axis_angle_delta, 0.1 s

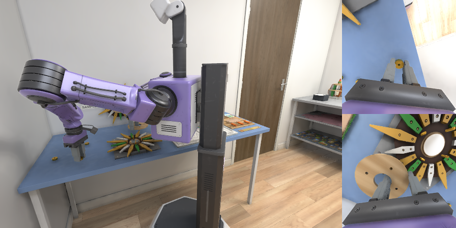R 406 -125 68, 0 -1 -100, -2 100 -1, 49. L 465 250 51, 0 1 -100, -20 98 1, 23. Base. Camera -176 722 455, 34 -89 -29, -94 -35 -2

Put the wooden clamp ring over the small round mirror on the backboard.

right position: -2.7 6.7 0.0; rotation: 0.26 0.17 -0.95 1.6; gripper: 3.9
left position: 0.0 0.0 0.0; rotation: -0.97 0.17 0.17 0.1; gripper: 0.0
base: 0.0 0.0 0.0
